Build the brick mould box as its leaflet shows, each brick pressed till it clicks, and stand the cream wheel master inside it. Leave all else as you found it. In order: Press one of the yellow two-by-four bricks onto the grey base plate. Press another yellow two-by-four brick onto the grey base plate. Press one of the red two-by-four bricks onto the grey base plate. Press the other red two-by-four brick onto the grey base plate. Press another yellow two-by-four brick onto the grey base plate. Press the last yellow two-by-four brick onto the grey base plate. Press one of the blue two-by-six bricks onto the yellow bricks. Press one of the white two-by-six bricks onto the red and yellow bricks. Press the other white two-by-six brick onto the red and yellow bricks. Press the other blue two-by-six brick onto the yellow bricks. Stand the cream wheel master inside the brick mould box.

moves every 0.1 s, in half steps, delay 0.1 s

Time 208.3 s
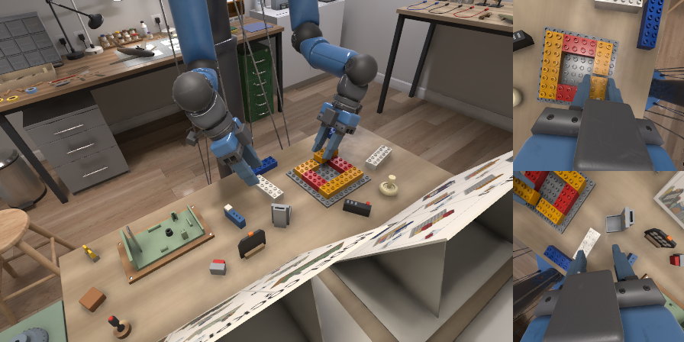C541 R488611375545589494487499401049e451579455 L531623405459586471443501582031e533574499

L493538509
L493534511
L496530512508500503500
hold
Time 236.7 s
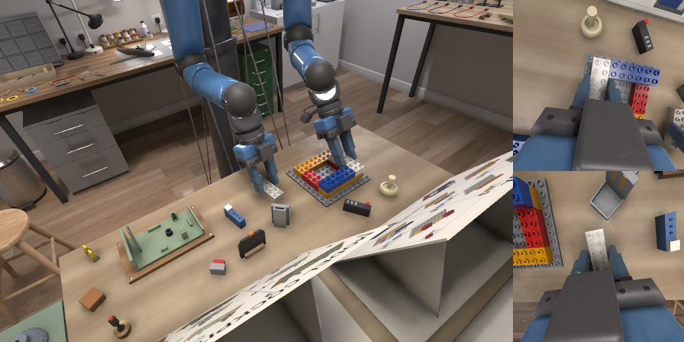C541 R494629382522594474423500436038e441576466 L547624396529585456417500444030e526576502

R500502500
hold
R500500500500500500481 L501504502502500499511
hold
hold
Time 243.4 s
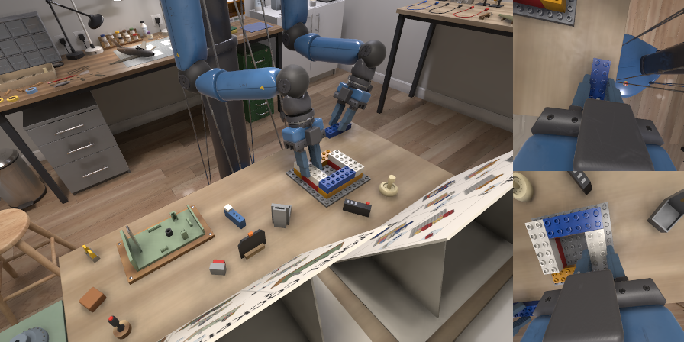C541 R523625389519594472417500444038e446579450 L551629447460588474446500584030e526579525

hold
hold
R499494503
R501470502
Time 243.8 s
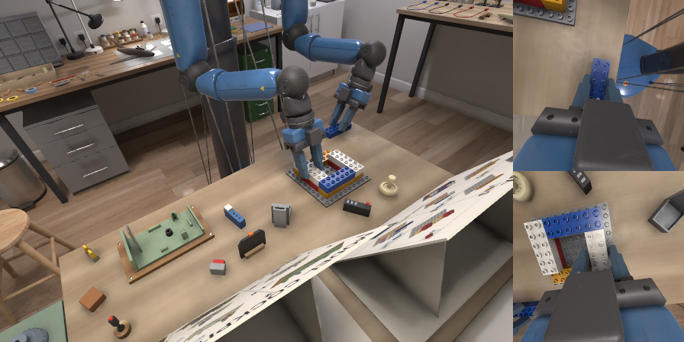C541 R523624389519594472417500444040e446579451 L552629447460588474446500584030e526579525

R502450499
R509460496500494500497
R521482494500486500500
R539492490497476499500
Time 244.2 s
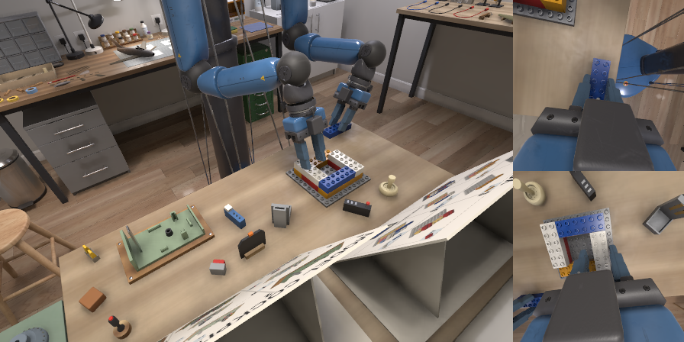C541 R525617389520594472419500441040e448579449 L551629447460588474446500584030e526579525

R550494485497470497500 L500498500
R556492485496466495500 L499480498
R558492484496464495500 L495464493
R559494486496464495500 L486464475
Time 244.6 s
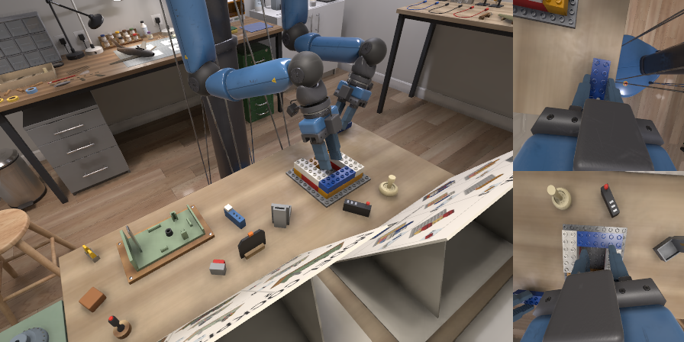C541 R536615386529593476435500424037e454579445 L551627446460588474445500584030e526579525

R557496487496464495500 L476474453
R556496485497466493500 L467480435
R556496485497466493500 L461482425
R557498487498464494500 L458482424498498501500
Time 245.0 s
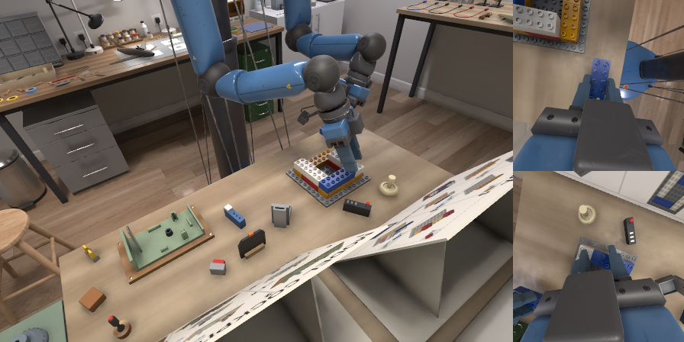C541 R549614383539591482458500409037e462578439 L545621435460588475446500584030e529579520

R557498487498464494500 L458484424
R555498488500464494500 L458486424
R555500488500466494500 L461486425
R555500488500466494500 L465490430
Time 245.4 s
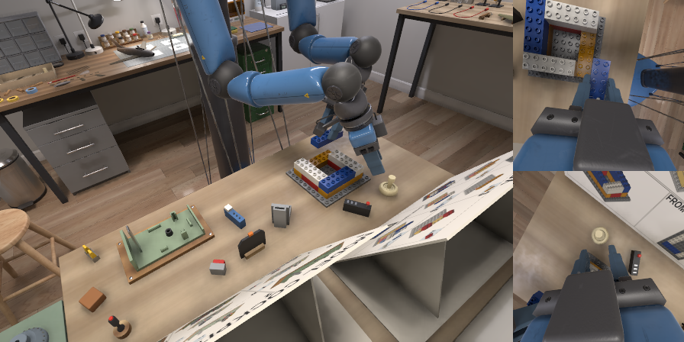C541 R563614379546588495488500401037e473575430 L535617416460588474445500584030e532577506

R551500489500468494500 L469498441500498500500
R536500493499476496500 L480510463
R520500497499486498500 L492520486
R509500501499494498500 L497520499
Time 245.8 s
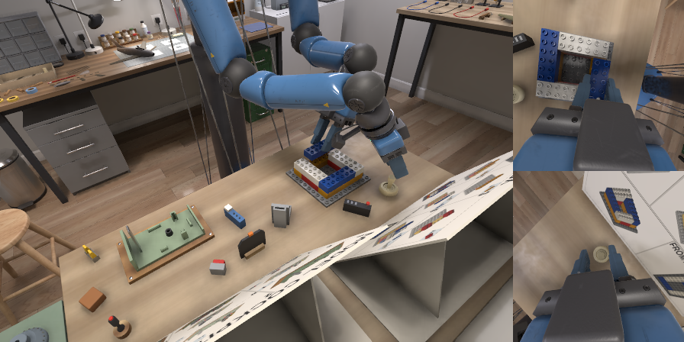C541 R571615377549587503506500400037e479573425 L530619407461588474444500583030e532575499

L499514503
L501508502
hold
R499500498
